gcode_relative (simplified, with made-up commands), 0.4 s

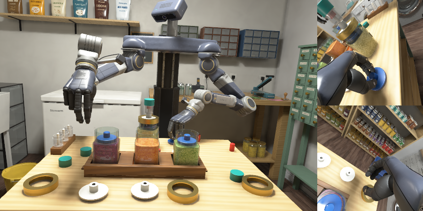R 662 -301 1023, 0 0 -100, 100 0 0, 23, tips 15 28 124, 24 66 125, 6 66 125, -10 40 66, -22 39 60. L 323 12 850, 7 -12 -99, -49 86 -14, 15, tips 15 -31 124, 24 -61 125, 6 -60 125, -10 -41 58, -21 -41 52. Base. Camera 1277 -132 1187, -98 6 -19, 5 100 5

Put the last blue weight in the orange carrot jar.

T1 G91 G1 X0.1 Y0.3 Z-0.6 A0.0 B0.0 C0.0 S43.1
T1 M100 (thumb) 0.1 -7.6 0.0
T1 M100 (index) 0.0 7.5 0.0
T1 M100 (middle) 0.0 7.5 0.0
T2 G91 G1 X13.2 Y-1.6 Z26.1 A0.0 B0.1 C0.9 S0.4
T2 M100 (ring) -0.9 -0.7 -0.7
T2 M100 (little) -0.3 -0.9 -1.0
